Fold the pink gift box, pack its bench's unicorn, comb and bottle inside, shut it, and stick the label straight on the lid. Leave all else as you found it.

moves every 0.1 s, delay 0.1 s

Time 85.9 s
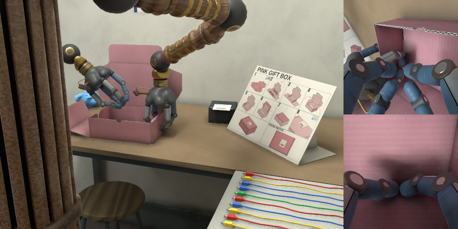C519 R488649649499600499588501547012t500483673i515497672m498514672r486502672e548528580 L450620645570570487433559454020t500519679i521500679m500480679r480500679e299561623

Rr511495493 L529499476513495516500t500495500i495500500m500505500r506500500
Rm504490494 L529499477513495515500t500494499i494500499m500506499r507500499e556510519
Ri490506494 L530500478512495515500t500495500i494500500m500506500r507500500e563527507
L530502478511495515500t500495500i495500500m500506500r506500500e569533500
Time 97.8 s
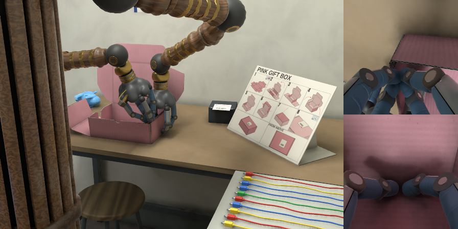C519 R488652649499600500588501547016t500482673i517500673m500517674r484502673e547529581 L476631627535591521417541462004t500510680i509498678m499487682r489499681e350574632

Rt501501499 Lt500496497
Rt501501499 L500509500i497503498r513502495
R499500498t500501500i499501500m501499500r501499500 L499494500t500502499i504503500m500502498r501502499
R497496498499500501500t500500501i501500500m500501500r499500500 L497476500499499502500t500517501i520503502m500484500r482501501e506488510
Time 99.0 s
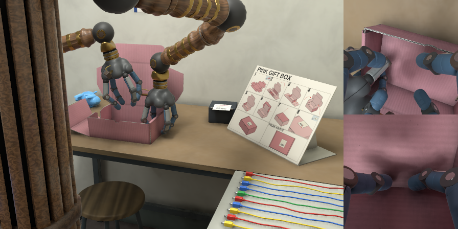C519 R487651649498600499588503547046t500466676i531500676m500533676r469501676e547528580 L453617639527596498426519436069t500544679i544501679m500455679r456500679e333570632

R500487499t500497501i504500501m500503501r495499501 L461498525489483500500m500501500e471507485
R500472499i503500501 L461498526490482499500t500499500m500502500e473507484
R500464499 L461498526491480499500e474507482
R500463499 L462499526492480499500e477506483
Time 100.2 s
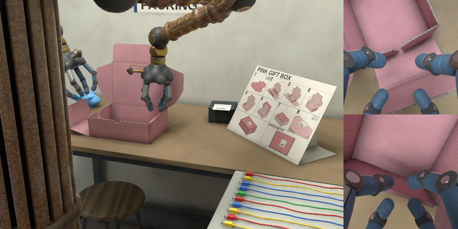C519 R483625649492599507560499580034t500474679i526500679m500527679r473500679e555512575 L402616672543589484501482402065t500543679i543500679m500458679r457500679e302579609

R488493499508466504500t500505500i495500500m500494500r506500500e506503492 L461506523489484497500
R488494499508467505500t500502499i497500499m500496498r504500498e504505494 L462509522489485497500
R486495499508467505500t500505498i490500496m500492496r508500496e503508495 L468519518490487495500
R485496500508466504500t500501500i499500500m500499500r501500500e502510496 L475530514492490494500
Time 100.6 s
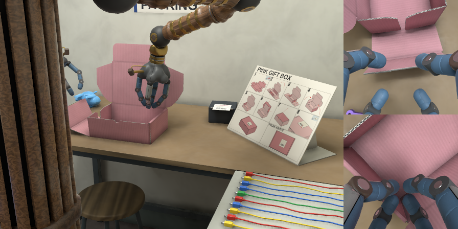C519 R477622649480597512513490599014t500483679i518500679m500517679r483500679e558512572 L385619682553583481523465409065t500542679i543500679m500458679r457500679e299579606

R478499503508467504500t500503499i496500498m500496498r505500498e495513505 L485539508494494493500
R471503507508470504500t500498501i503500502m500502502r498500502e489516512 L495542503496498492500
R466516509505480503500i502500501e482524518 L500530500
R466530509502492501500e475529523 L500511499500499499500
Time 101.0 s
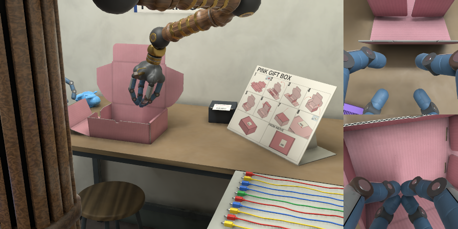C519 R466622651469594511466478591008t500486678i514500677m500514677r487500677e556517573 L378634686564574478527452416065t500542679i543500679m500458679r457500679e301584602

R476543506e476532519 L500500498
R490550501e483533509
R499536498e491524502
R502514498e496509501
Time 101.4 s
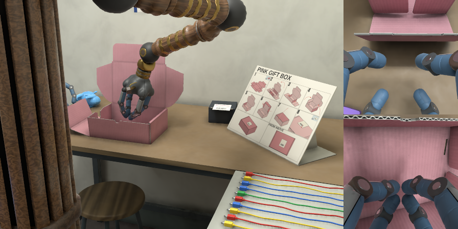C519 R456639654467594509459477588011t500484679i516500679m500516679r485500679e547530580 L378637686565573478527452417065t500542679i543500679m500458679r457500679e302585601

Re499502500
hold
hold
hold
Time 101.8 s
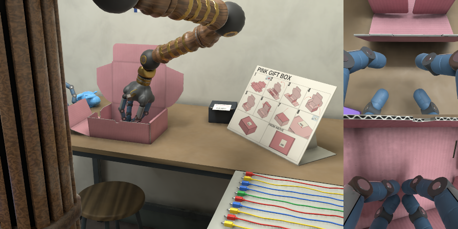C519 R456643654467594510460476588012t500484679i516500679m500516679r485500679e546532580 L378637686565573479527452417065t500542679i543500679m500458679r457500679e302585601

hold
R502499499 L501498498
hold
hold
L501499499
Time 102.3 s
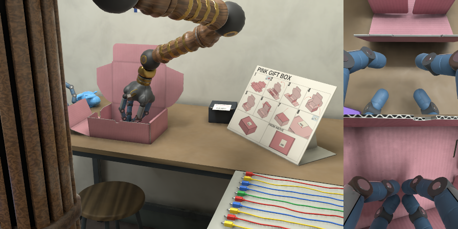C519 R456643654467594510460476589012t500484679i516500679m500516679r485500679e547532580 L378637686565573479527452417065t500542679i543500679m500458679r457500679e302585601

hold
R502504497 L503503498500501499500
R508515495 L508512496499501497500
R511523494 L513520494498500494500
R507523495e497515497 L515524493498500493500
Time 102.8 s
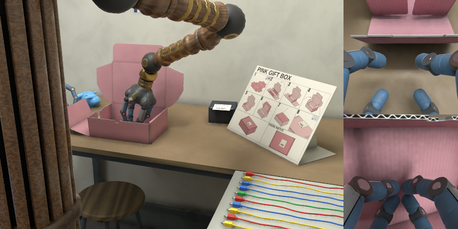C519 R459647653467594510460476588012t500484679i516500679m500516679r485500679e547534579 L381641686567571477524450417065t500542679i543500679m500458679r457500679e304586601

R502518497e494510502 L517520492497500490500
R500510498 L522511490493500481500
Rt500495503r496498502 L525504490491499476500
Rt500494504r495497503 L523502492493499480500
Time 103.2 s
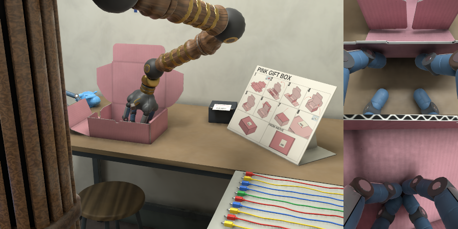C519 R460651652467594510460476588007t500489676i516500679m500516679r488502677e546537578 L390647682581552472512439421064t500542679i543500679m501459678r458501678e311591601

Rt500493505r494497503 L521502492495500486500m499498501r499498501
Rt500492505r493496503 L521502492497500491500r497497501e511503503
R499508500t500490506r493496504 L522501491498500495500m497496501r496496501e508504500
Rt500489506r492495504 L522497491m496495501r495495501
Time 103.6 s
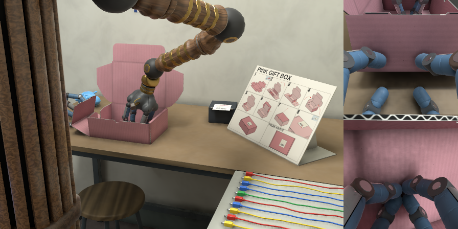C519 R460651652467594510460476589007t500489676i516500679m500516679r488502677e546537578 L398646680589534470500434425062t500542679i543500679m502461678r461503678e318593602

Rt500488506 L521493491r495495502
Rt500488506r491495504 L517487492m498496501r496497502
Rt500487507r490495505 L514483494501501501500i499499501m501500500r500501500
Rt500486507r490495505 L514481495502500504500
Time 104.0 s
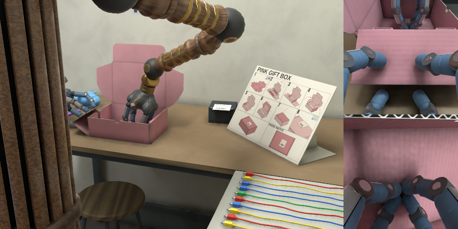C519 R460651652467594510460477589008t500488677i516500679m500516679r487501677e546537578 L405642677590533470500433425067t500543679i543501678m499456679r456498680e320596599

Rr489495505 L516483494503500509500m501502500r502502499
Rt500485507 L519484492504501514500i500498501
Rr489496505 L522486491506500517500m501502500r501502500e492495504
Rt500484508r488496506 L524489491507500519500i499498500r501502500
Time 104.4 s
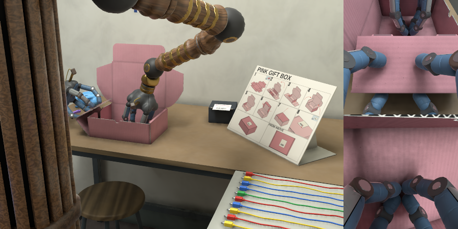C519 R460651652467594510460476589009t500487677i516500679m500516679r487500678e546537578 L412636675583549472510438422066t500543679i543501680m499457679r457499679e318597597

Rt500484508 L525492491507500520500
Rt500483508r487496506 L526495490507500521500i498498499m502502499r502502500
Rr487497506 L523499491508500521500
Rt500483508 L517504493508500521500
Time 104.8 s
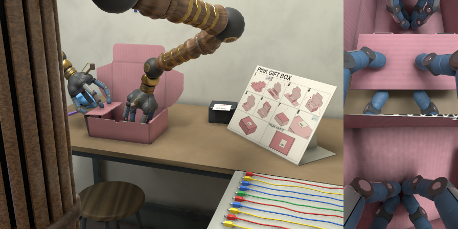C519 R460651653467594510460476588010t500486678i516500679m500516679r486499678e546536578 L422634671563575479528453416065t500543679i543500680m500458679r458500679e316593602

Rt500482508 L511508496507500521500i497498499e507482528
Rr486498506 L507509497507500520500e509481528
L506509497507500519500m499499500e513483526
Rt500481508 L505511498506500519500r499499500
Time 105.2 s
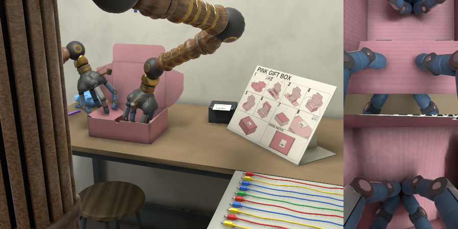C519 R460651653467594510460476588010t500486678i516500679m500516679r486499678e546536578 L425637670537592488539473412064t500542679i542500679m501459678r459501679e319586612

Rr486499506 L505512498506500517500
Rr485499506 L504512499506500515500
L503513498505500513500t500496500i499500500m500504500r501500500
L502514498503500511500i500501500m500499500r501500500
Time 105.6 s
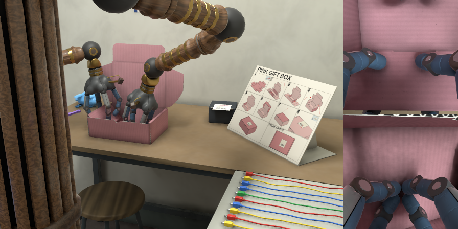C519 R460651653467594510460476588010t500486678i516500679m500516679r486499678e546536578 L426643670513599496543491410065t500542679i542500679m500458678r458500679e326581621

Rr485500506 L501513499503500508500t500495500
Rt500480508r484500507 L500512500502500505500t500498499i495500498m500503499r505500498e509497506
L498510500501500503500t500497498i492500497m500508498r508500497
Rr484500507 L497507501t500496499i492500498m500509498r508500498
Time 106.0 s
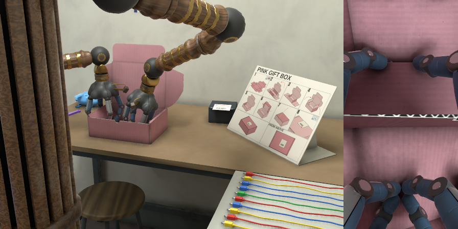C519 R460651653467594510460476588010t500486678i516500679m500516679r485499678e546536578 L426648670502600499544498410059t500538678i540500678m500459678r461500678e331579624

Lt500496499
Rr483501507 L497503500t500496499i494499499m500504499r504500499
L497502500t500495498i493499498m500505498r505501498
L497502501t500494498i492499497m501506498r506501498
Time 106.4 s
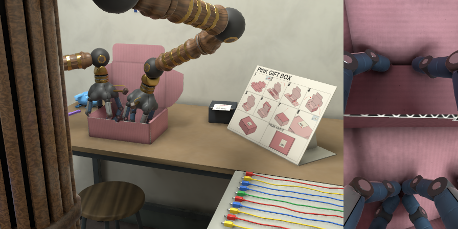C519 R460651653467594510460476588010t500486678i516500679m500516679r485499678e546536578 L426650670502600499544499410050t500536677i536501677m500466677r467500677e331579624

R500503497t500478507i502500500m500502499r481502507 L496501501t500494498i491499497m501506498r506501498
R502484495t500477507r480502507 L496500501t500493498i490498497m501506499
R504465492m500502500e512479495 L496500501t500492497i490498496m500505498r506501498
R503453488t500501499r501500499e516472492 L496499500t500492497i489498496m501506498r507501498
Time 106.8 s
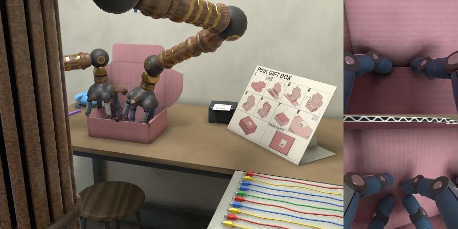C519 R460646652467594510460476589030t500467684i517500679m500517678r470501684e548535577 L425650671502600499544499410042t500532677i532501676m500471675r470500676e330580624

R501451483t500514495r512499495e516469491 L497499499m501507497r509501497
R501453481t500516495r514499495e515470490 L498499499t500494498i490498496m501509497r510502496
R495461481502500498500t500512496i496500500m500496500r513500496e510472494 Lt500494497i489498495m501510496r511502495
R479477481507500494500t500508498m500495500r509500498 Lt500493497m501510496r511502495
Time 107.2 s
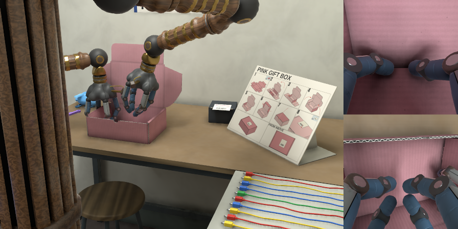C519 R461626645468594512460475588019t500479680i518500679m500518679r479500680e555521573 L424650671502600499544499410037t500529676i528501676m499472675r472500675e329580624

R463490481512500490500t500506499i495500500m500495500r507500499 L499500499i489498495m502510495r511502495
R452495484514500489500t500505500i495500500m500494500r506500500 Lt500493497i489498495m502510495r511502495
R447496489514501489500t500504500i495500500m500494500r505500500 Lt500493497i489498495m502510495r511502495
R448497501510501492500t500504500i494500499m500494499r506500499e459515538 Lt500493496i488498494m502510495r511502494
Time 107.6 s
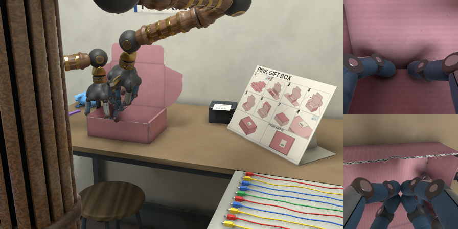C519 R446621638481594528456466583006t500487679i513500679m500513680r487500680e551516580 L423650671502600499544499410032t500527675i526501675m499475674r475500674e329580624

R450499515505501496500t500505500i493500499m500494499r507500499e456511537 Lt500492496i488498494m502511495r512503494
R453507521502500499500t500506500e456513532 Li487498493m502511494r512503493
R456515519t500504499i496500498m500495498r504500498e459519525 Lt500492496m502511494r512503493
R472513512t500507497i490500495m500489495r510500495e473513515 Lt500492496i488498493m502510494r512502493
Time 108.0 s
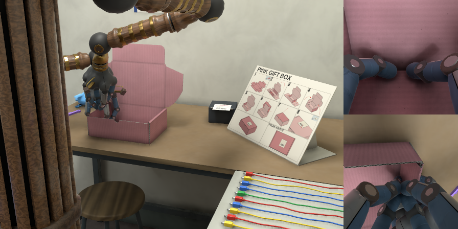C519 R424623645486593535455462581003t500488681i512500681m500512682r489500681e531522595 L423650671502600499544499410025t500524674i522501673m499479672r478501672e329580624

R490505503t500507496e490505505 Lt500489496i485498493m501512495r514502494
Ri489500495r511500495e501502499 Lt500490496i485498493m501512495r514502494
Lt500491496
Rr510500495 L501499499
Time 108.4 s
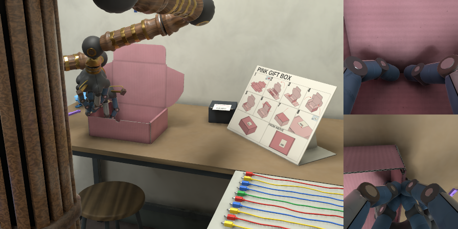C519 R419625647486592535455462581002t500489681i511500681m500511682r489500681e524525599 L423650671502600499544499410017t500520673i518502672m499484671r482500672e329580624

Ri490500495m499490495r509499495 Lt500492495m503510494r512503493
Rt500506497i491499495 Lm503509495
R500500499m499491495 L500499500
hold
